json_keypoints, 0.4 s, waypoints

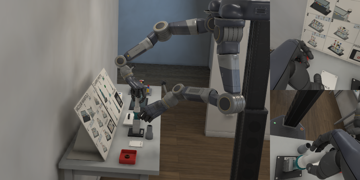R 483 -151 203, 0 0 -100, -88 47 0, 30, tips 15 24 124, 24 69 125, 6 69 125, -10 40 66, -22 39 60. L 433 44 171, 40 -45 -80, -74 -67 0, 23, tips 16 -20 106, 17 -74 108, 6 -44 74, -10 -40 66, -21 -39 59. Base. Camera 365 1765 831, 7 -96 -28, -100 -8 3
{"right": {"points": [483.0, -152.0, 322.7, 504.7, -163.2, 202.6, 461.0, -139.7, 202.8], "thumb": [14.9, 24.4, 124.4], "index": [24.0, 68.9, 125.5], "middle": [6.3, 69.2, 125.1], "ring": [-9.8, 39.9, 66.0], "little": [-21.5, 39.2, 59.6]}, "left": {"points": [385.0, 97.3, 266.7, 416.9, 29.2, 170.7, 449.3, 58.2, 170.7], "thumb": [16.3, -20.3, 106.4], "index": [16.5, -73.7, 107.6], "middle": [6.0, -43.6, 74.1], "ring": [-9.9, -40.3, 65.9], "little": [-21.5, -38.8, 59.4]}, "base": [0.0, 0.0, 0.000]}

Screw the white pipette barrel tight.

{"right": {"points": [484.1, -149.3, 323.0, 506.6, -158.9, 202.9, 460.9, -138.8, 203.1], "thumb": [14.5, 24.2, 124.4], "index": [24.8, 69.7, 125.6], "middle": [6.3, 69.5, 125.1], "ring": [-9.8, 39.9, 66.2], "little": [-21.3, 39.2, 59.7]}, "left": {"points": [384.5, 97.1, 267.0, 416.4, 28.9, 171.0, 448.9, 58.0, 171.0], "thumb": [16.4, -20.2, 106.4], "index": [16.5, -73.8, 107.5], "middle": [5.7, -43.7, 73.6], "ring": [-10.0, -40.4, 65.5], "little": [-20.9, -38.9, 59.0]}, "base": [0.0, 0.1, 0.000]}
